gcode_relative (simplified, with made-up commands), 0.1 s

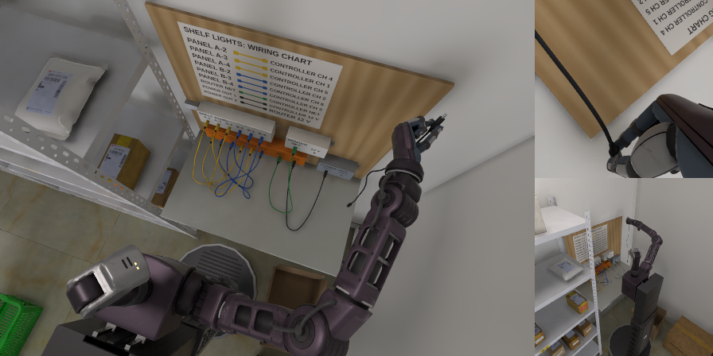R 550 -492 1475, 75 -65 10, 66 74 -13, 2, tips 11 27 105, 14 47 106, 5 37 56, -8 35 49, -18 34 45. Base. Camera 169 -266 1977, 31 10 -94, 33 -95 1

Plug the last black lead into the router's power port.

G91 G1 X0.7 Y-0.8 Z-0.5 A0.0 B0.0 C0.0 S0.0
